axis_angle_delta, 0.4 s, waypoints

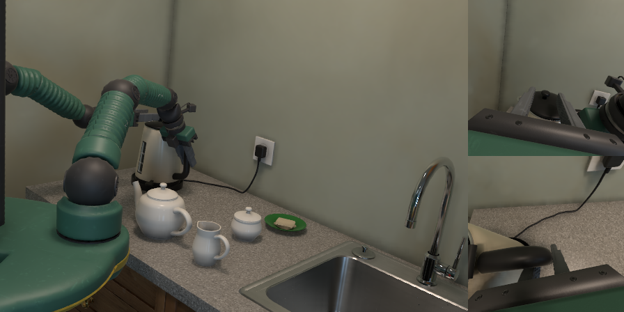R 763 -306 1027, 43 -29 -85, -48 -87 6, 23. L 793 -159 1160, 81 -58 -7, -58 -81 -1, 47. Base. Camera -1015 -532 1589, 96 4 -28, 8 -99 12

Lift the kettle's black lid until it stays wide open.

right position: 0.0 0.0 0.1; rotation: 0.96 -0.25 -0.12 0.7; gripper: 0.0
left position: 3.0 -2.3 -1.0; rotation: -0.37 0.08 0.93 0.1
base: 0.0 0.0 0.0
